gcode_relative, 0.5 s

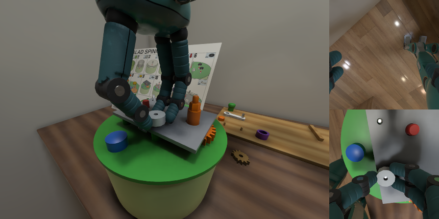R 321 -40 155, -1 0 -100, 60 -80 -1, 15, tips 0 -16 145, 12 15 146, -12 16 146. L 233 420 302, 1 0 -100, -1 -100 0, 112, tips 0 65 146, 12 -64 147, -12 -64 147. Base. Head -14 24. Camera 198 -22 216, 89 -22 -41, -24 -97 0

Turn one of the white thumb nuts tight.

T1 G91 G1 X0.6 Y-0.4 Z0.8 A0.0 B-0.2 C-7.1 S21.7
T1 M100 (thumb) 0.0 -15.5 4.2
T1 M100 (index) 0.0 11.5 2.5
T1 M100 (middle) 0.0 12.9 3.1
